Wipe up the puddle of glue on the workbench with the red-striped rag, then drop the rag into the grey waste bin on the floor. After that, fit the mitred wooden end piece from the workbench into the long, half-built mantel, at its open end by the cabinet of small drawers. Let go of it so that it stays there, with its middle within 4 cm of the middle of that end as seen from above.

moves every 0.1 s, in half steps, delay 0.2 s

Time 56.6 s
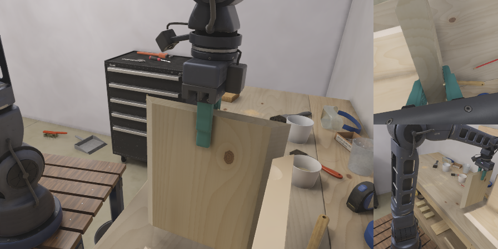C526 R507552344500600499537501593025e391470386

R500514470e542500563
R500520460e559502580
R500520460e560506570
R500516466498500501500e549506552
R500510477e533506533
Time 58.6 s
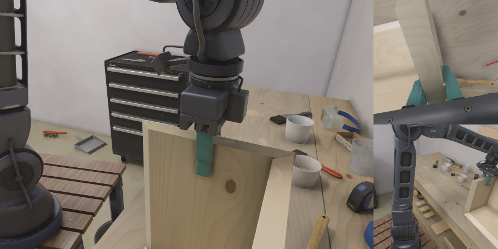C526 R507559335500600500536500593025e405471402

hold
hold
hold
R500500500500500500535
hold
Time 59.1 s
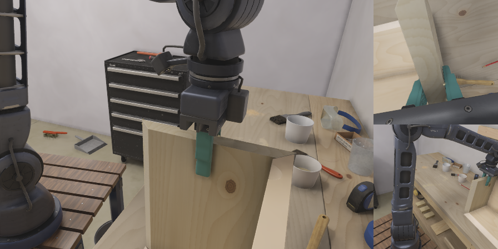C526 R507559335500600500536500593025e405471402

hold
hold
R500500500
hold
R498498501
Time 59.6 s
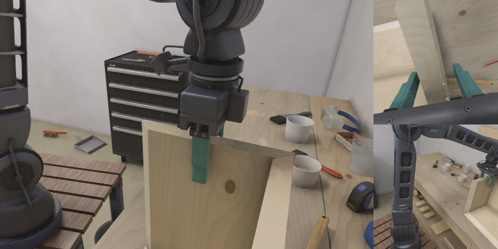C526 R507559335500600500536500593060e405471402

R492492501498502501500
R484482502
R477474506
R474466510e400496383
R470462511e402502383
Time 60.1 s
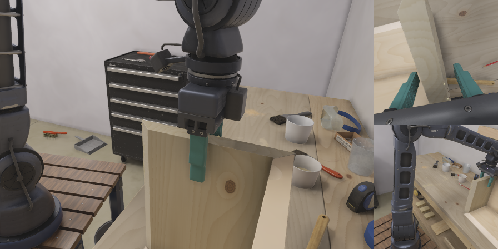C526 R505557335500600499537501593060e398470396

R463450516e404508401
R450438520e396514408
R434432529
R420436538
R409448548
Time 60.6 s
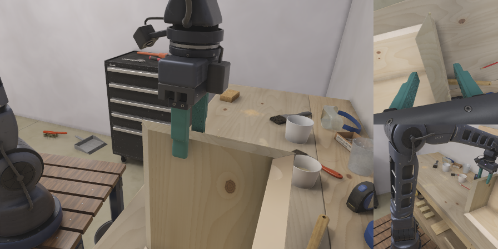C526 R497547338500600499537501593060e376472373

R399460556e375538431
R399470556e382540441
R405476554e395538453
R425482545e421530469
R446488533
